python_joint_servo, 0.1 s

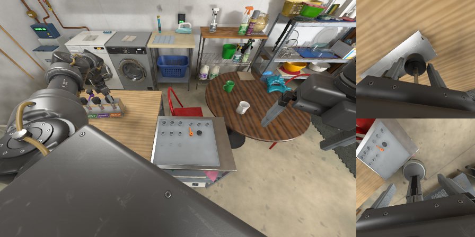R joints 157 15 -125 126 -40 45 -159, 367 -123 1358, 0 0 -100, 0 -100 0, 110. L joints 84 62 -126 31 -62 33 -126, 410 777 1003, 0 0 -100, -25 -97 0, 61. Torso joints 905. Base. Head 30 53. Camera 114 38 1592, 52 30 -80, 50 -87 0
right.servo_j([2.740, 0.267, -2.180, 2.198, -0.704, 0.783, -2.780])
right.gripper.move(0.110)
left.servo_j([1.459, 1.086, -2.204, 0.543, -1.087, 0.579, -2.201])
left.gripper.move(0.061)
torso.move(0.905)
base.move(0.000, 0.000, 0.000)
head.move(0.523, 0.924)

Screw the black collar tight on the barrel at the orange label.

right.servo_j([2.743, 0.268, -2.180, 2.195, -0.706, 0.788, -2.783])
left.servo_j([1.387, 1.050, -2.052, 0.402, -1.192, 0.540, -1.833])
torso.move(0.903)
